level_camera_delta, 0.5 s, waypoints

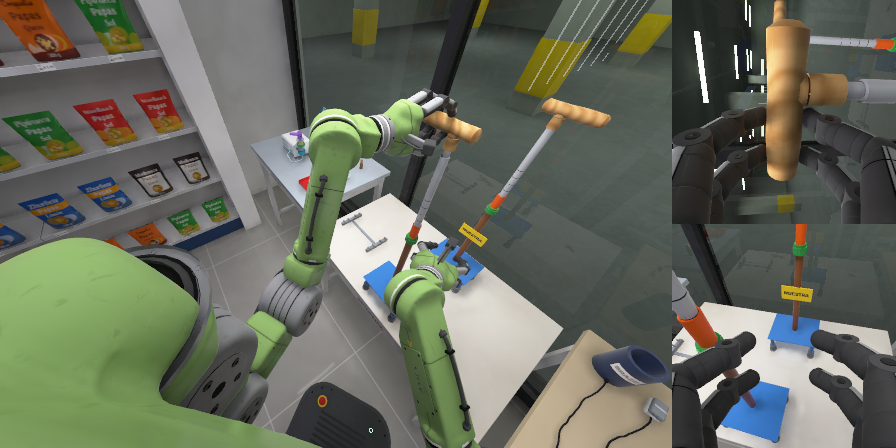R 270 486 312, 57 51 64, 75 -1 -66, 44, tips 19 -30 146, 18 30 147, -18 30 146, -18 -30 146. L 209 204 459, 84 10 53, -7 99 -7, 23, tips 19 20 145, 18 -20 146, -18 -20 146, -18 19 146. Base. Camera 1668, 0 75 66, 100 0 0

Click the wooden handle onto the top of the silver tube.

R500500500500500500501t500500500i500500500m500500500r500500500 L500515500500500500486t500470484i501544473m501543474r501458474 B500500500
